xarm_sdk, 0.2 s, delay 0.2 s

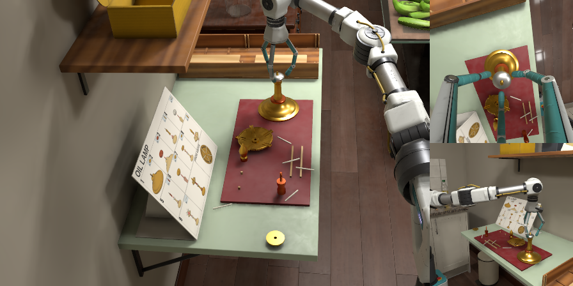R 405 -794 990, 0 0 -100, -67 74 0, 56, tips 0 -34 199, 30 17 199, -30 17 199. Base. Camera 384 891 2134, 12 -75 -65, -99 -8 -10
arm.set_servo_cartesian([404.7, -793.8, 989.6, 180.0, 0.0, -137.8])
arm.set_gripper_position(272)
arm.move_thumb(0.0, -34.5, 199.3)
arm.move_index(29.8, 17.2, 199.3)
arm.move_middle(-29.7, 17.3, 199.1)
base.move(0.0, 0.0, 0.0)

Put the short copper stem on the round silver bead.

arm.set_servo_cartesian([404.3, -792.8, 1014.6, 180.0, 0.0, -138.0])
arm.set_gripper_position(275)
arm.move_thumb(0.0, -34.7, 199.3)
arm.move_index(30.5, 17.9, 199.5)
arm.move_middle(-30.0, 17.5, 199.2)
base.move(0.1, 0.1, 0.0)
